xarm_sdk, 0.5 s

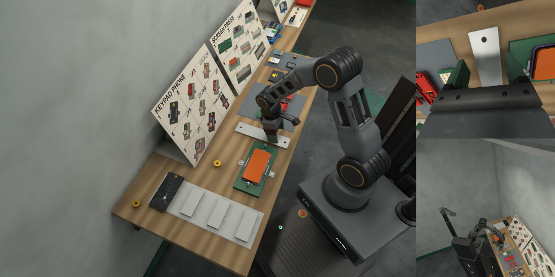R 85 -344 42, -17 26 -95, 83 56 0, 70. Base. Camera 701 209 1035, -29 -54 -79, -86 50 -2
arm.set_servo_cartesian([85.1, -343.8, 41.8, 179.8, -18.2, 124.0])
arm.set_gripper_position(635)
base.move(0.0, 0.0, 0.0)

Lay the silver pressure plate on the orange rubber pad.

arm.set_servo_cartesian([84.9, -343.8, 33.4, 179.9, -18.8, 124.4])
base.move(0.1, 0.0, 0.0)
